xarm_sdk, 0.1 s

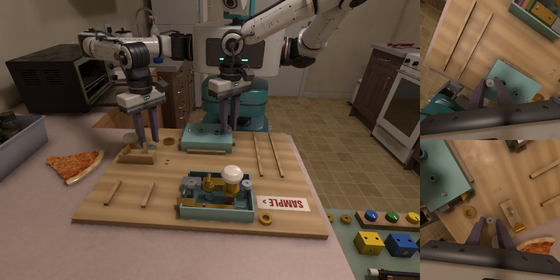R 428 -221 951, 0 0 -100, 87 -49 0, 34. L 331 16 975, 0 0 -100, 74 -68 0, 28. Base. Camera 968 95 1331, -83 -18 -53, -22 98 0
right.set_servo_cartesian([428.4, -220.8, 951.1, 179.9, 0.2, 60.9])
right.set_gripper_position(229)
left.set_servo_cartesian([330.6, 16.2, 974.5, -179.8, 0.1, 47.4])
left.set_gripper_position(183)
base.move(0.0, 0.0, 0.0)

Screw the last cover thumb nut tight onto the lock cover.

right.set_servo_cartesian([428.4, -220.9, 951.2, 179.9, 0.2, 60.9])
left.set_servo_cartesian([330.6, 16.3, 974.5, -179.8, 0.1, 64.9])
left.set_gripper_position(116)
base.move(0.0, 0.1, 0.0)
